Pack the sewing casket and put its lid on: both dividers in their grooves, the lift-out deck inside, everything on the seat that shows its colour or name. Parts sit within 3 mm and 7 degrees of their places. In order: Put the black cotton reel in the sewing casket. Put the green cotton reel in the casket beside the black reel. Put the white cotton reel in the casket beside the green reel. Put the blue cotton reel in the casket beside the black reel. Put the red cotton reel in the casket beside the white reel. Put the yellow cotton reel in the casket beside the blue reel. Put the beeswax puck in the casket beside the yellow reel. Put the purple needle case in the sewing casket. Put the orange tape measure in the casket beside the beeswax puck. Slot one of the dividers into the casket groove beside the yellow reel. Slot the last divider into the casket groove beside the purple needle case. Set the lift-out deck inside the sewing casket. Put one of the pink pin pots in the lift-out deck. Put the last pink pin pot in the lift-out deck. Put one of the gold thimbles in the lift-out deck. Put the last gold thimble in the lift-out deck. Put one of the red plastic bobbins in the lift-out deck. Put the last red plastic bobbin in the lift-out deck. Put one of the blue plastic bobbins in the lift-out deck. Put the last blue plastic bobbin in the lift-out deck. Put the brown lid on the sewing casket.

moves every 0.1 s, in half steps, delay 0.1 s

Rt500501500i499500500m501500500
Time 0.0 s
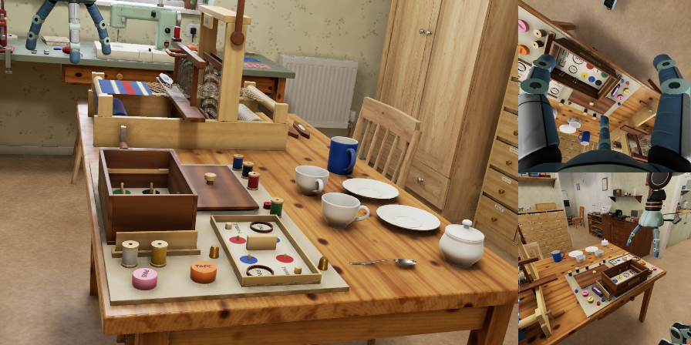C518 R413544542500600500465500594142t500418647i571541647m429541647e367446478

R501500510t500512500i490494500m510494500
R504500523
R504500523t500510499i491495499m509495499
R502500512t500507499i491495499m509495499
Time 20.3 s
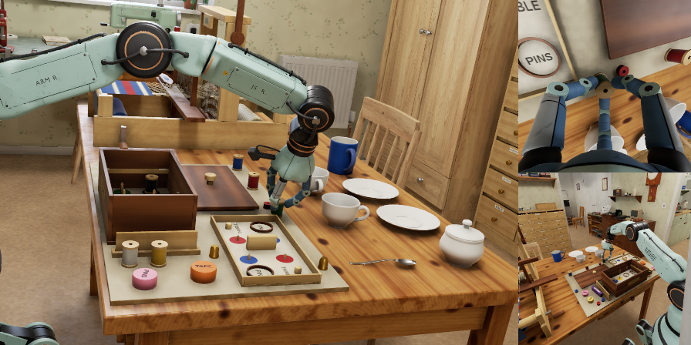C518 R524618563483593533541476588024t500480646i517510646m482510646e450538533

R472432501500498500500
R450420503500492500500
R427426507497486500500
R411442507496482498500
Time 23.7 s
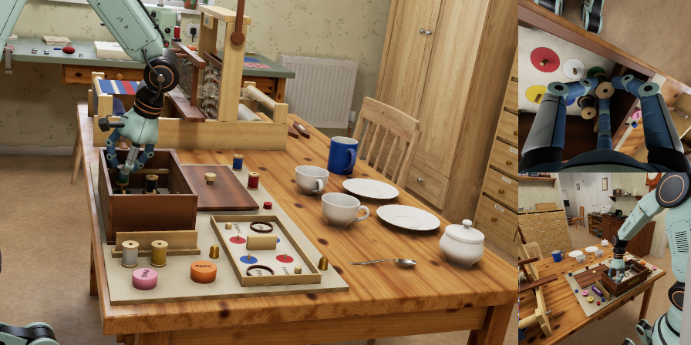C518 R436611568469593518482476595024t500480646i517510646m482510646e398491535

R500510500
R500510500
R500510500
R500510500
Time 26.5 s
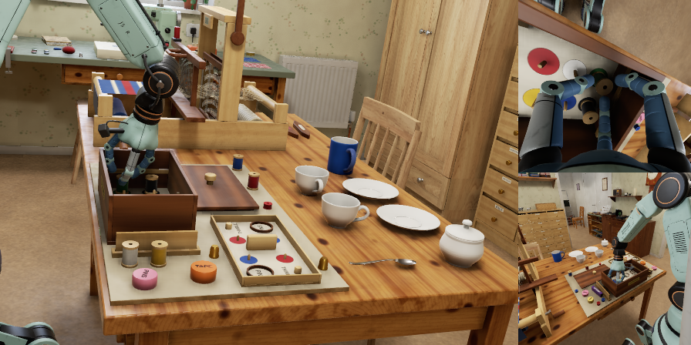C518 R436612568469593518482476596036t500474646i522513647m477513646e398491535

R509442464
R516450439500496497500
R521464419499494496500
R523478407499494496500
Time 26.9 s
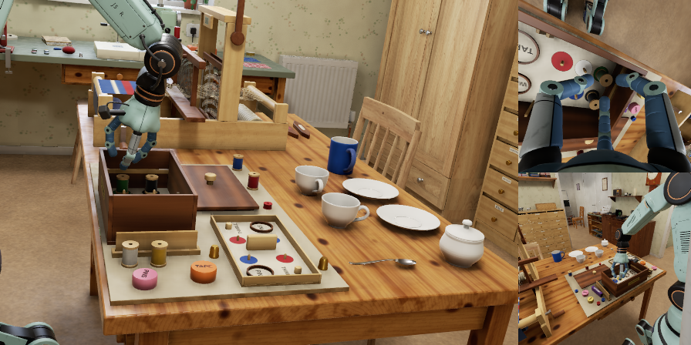C518 R439601558470594518481476595037t500473646i523514647m477513646e390488531

R525486403500494494500
R526490401500494494500
R525492400499494493500
R525492403498494494500
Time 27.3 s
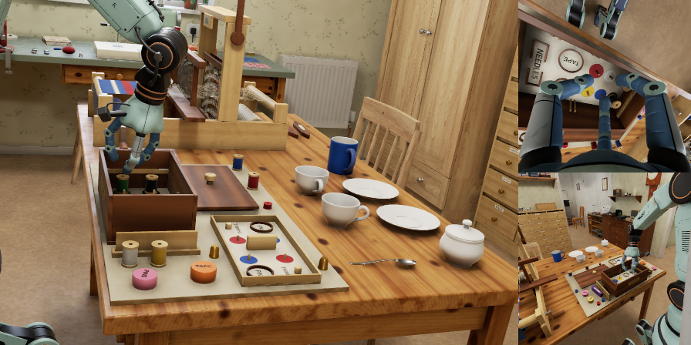C518 R444597537473595518476476594037t500473646i523514647m477513646e390488529

R524490401498492494500
R525492403499492493500
R525496400499494493500
R525502400498494494500
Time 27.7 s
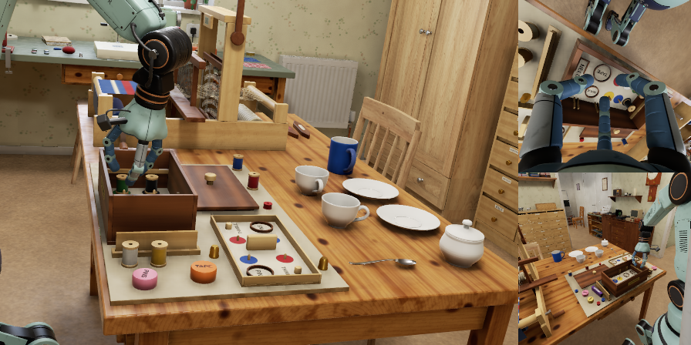C518 R449595516477596517470477593037t500473646i523514647m477513646e394489527

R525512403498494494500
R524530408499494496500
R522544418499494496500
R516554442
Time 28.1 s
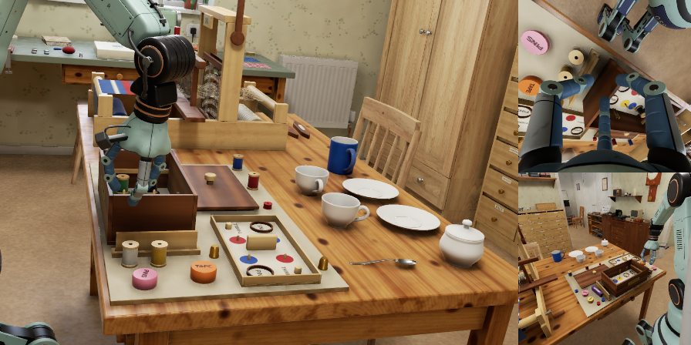C518 R454599496480597516466478591037t500473646i523514647m477513646e404492520

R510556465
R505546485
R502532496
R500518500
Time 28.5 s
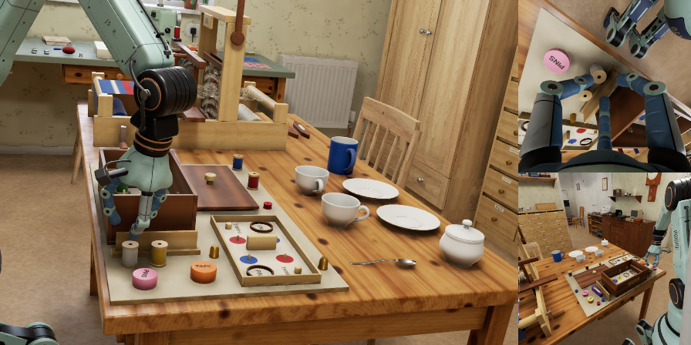C518 R456610489480597515465478591037t500473646i523514647m477513646e410495516

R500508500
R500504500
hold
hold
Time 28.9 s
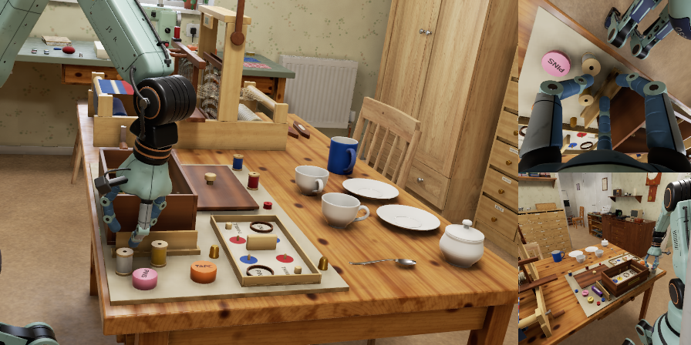C518 R456611489481597515465479591037t500473646i523514647m477513646e411496516

hold
R500490494498508501500
R499482490495518504500
R497490481491532505500
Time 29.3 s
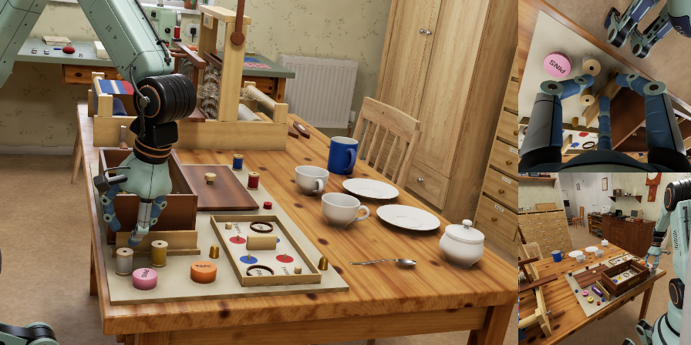C518 R456609488480597515471480594037t500473646i523514647m477513646e410495516

R498502476490544506500
R498506476491542508500
R499508480492534506500
R498510486493524504500
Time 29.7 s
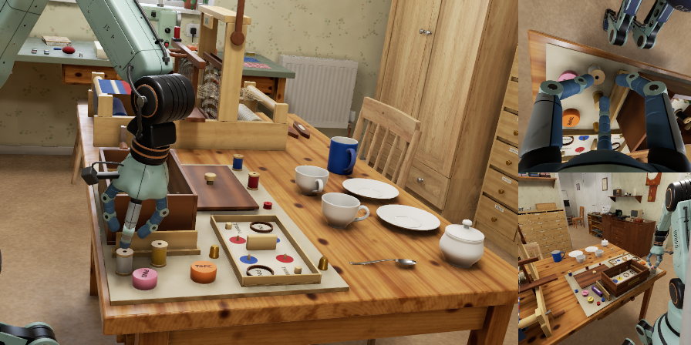C518 R455610483480597514500486599037t500473646i523514647m477513646e411496513

R499510490496514501500
R500508494
R500506497
hold
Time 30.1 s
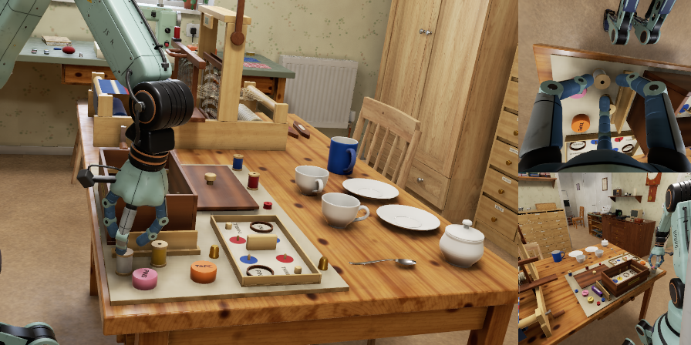C518 R455612482480597513507488599037t500473646i523514647m477513646e412497513

hold
hold
R500508500498500501500
R501518502
R501524502
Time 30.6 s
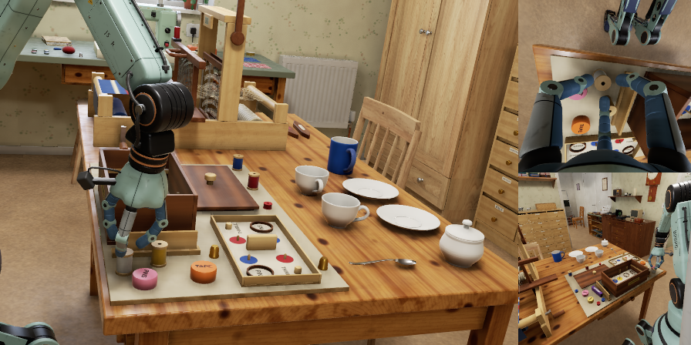C518 R455614482480597513507488599037t500473646i523514647m477513646e413497512

R500524500
R500522500
R500518500t500504500i496497500m504498500
R500510500
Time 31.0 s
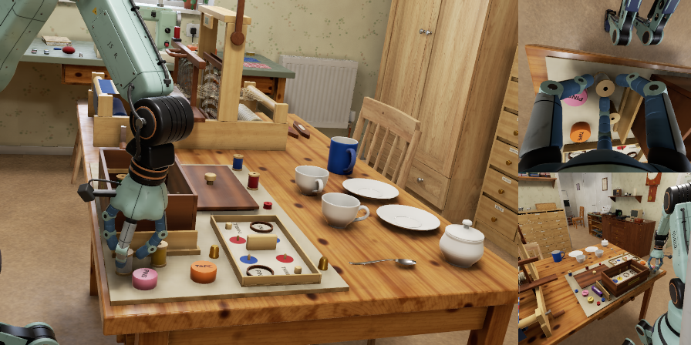C518 R455619482480597513507488599036t500474646i523513647m478513646e416499511

R500504500t500504500i496497500m504498500
Rt500504500i496497500m504498500
Rt500500501i499499500m501500500
Rt500507497i489494495m510494495
